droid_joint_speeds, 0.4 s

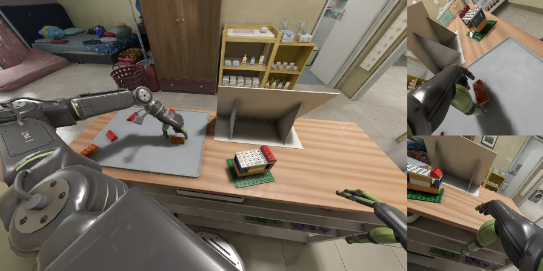R joints -13 57 12 132 -110 53 -166, 391 -241 72, 15 39 -91, 91 31 29, 96, tips 15 -12 123, 21 106 124, 4 106 125, -13 107 122, -28 104 102. L joints 102 91 -113 106 118 -56 -59, 374 384 44, 1 0 -100, -48 88 0, 51, tips 15 -1 124, 14 -91 125, 6 -43 74, -10 -40 66, -21 -39 60. Torso joints 341. Base. Head 33 47. Camera 86 44 509, 57 38 -73, 55 -84 0

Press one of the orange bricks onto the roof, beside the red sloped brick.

[0.00, 0.00, 0.00, 0.00, 0.00, 0.00, 0.00, 0.00, 0.000, 0.000, 0.000, 0.000, 0.000, 0.000, 0.000, 0.000, 0.000, 0.000, 0.000, 0.000, 0.000, 0.000, 0.000, -0.05, -0.02, -0.03, -0.02, 0.01, 0.08, -0.05, 0.47, 0.000, 0.000, 0.000, 0.000, 0.000, 0.000, 0.000, 0.000, 0.000, 0.000, 0.000, 0.000, 0.000, 0.000, 0.000, 0.000, 0.000, 0.000, 0.000, 0.00, 0.00]
